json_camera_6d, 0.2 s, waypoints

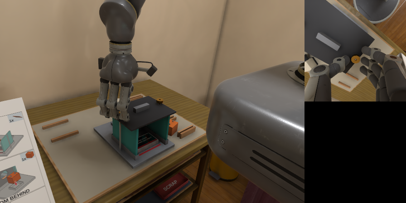R -98 24 651, -7 89 45, -27 42 -87, 29, tips 0 -27 176, 30 25 178, 0 25 178, -30 25 178. Base. Camera 504, 7 -89 -45
{"arm": {"position": [-0.098, 0.024, 0.651], "rotation": [0.959, 0.185, -0.213, -0.273, 0.420, -0.865], "gripper": 0.029, "thumb": [0.000, -0.027, 0.176], "index": [0.030, 0.025, 0.178], "middle": [0.000, 0.025, 0.178], "ring": [-0.030, 0.025, 0.178]}, "base": [0.000, 0.000, 0.000]}

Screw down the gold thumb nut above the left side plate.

{"arm": {"position": [-0.098, 0.026, 0.652], "rotation": [0.979, -0.025, 0.203, 0.192, 0.458, -0.868], "gripper": 0.029, "thumb": [0.000, -0.026, 0.176], "index": [0.030, 0.025, 0.178], "middle": [0.000, 0.026, 0.179], "ring": [-0.030, 0.024, 0.178]}, "base": [0.000, 0.000, 0.000]}
